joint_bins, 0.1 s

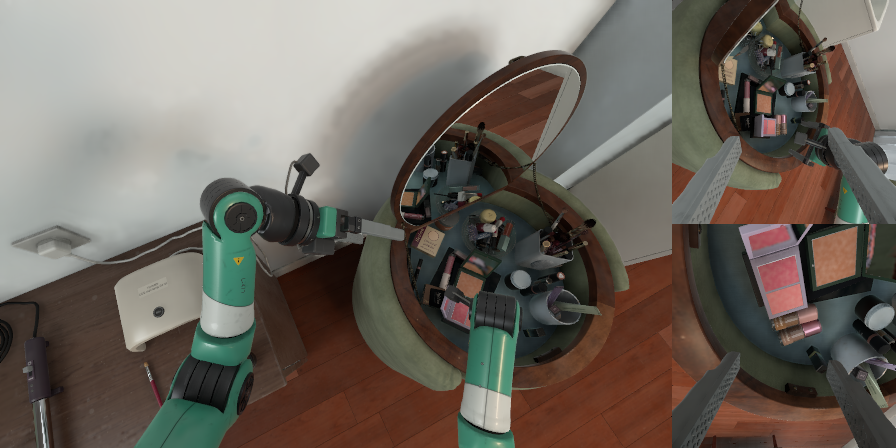R joints 9 6 99 155 102 -60, 282 -349 169, -5 -42 -91, 71 -66 26, 80. L joints -11 36 94 -131 103 27, 418 -66 401, 7 -77 -64, -18 -64 75, 80. Torso joints 313. Base. Head 0 69. Camera 256 0 874, 36 0 -93, 0 -100 0

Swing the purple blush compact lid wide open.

done
